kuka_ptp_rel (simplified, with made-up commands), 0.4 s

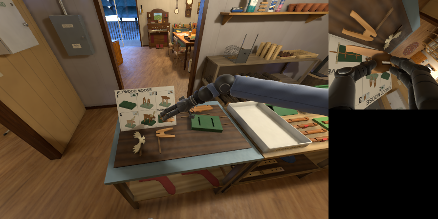R joints 87 43 -91 119 -42 9 27, 654 78 204, -3 75 -66, -78 40 49, 35, tips 0 -29 176, 15 28 178, -15 28 178. Torso joints 731. Base. Head 9 41. Camera 140 7 705, 74 12 -66, 16 -99 0

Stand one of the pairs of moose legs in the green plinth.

PTP_REL {A1 -6.06, A2 9.72, A3 3.18, A4 -5.42, A5 9.45, A6 14.37, A7 7.60}
GRIP(20.6)
SET_torso({t1 -6.8})
